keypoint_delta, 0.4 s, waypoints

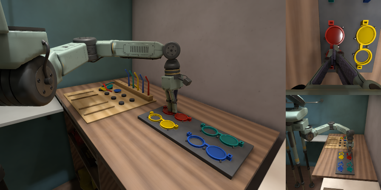R 143 297 587, 10 99 -12, -76 0 -65, 0. Base. Camera 1135, 1 37 93, 100 -3 0

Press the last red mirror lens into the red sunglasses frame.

R500523501504500499498500493 B500500500
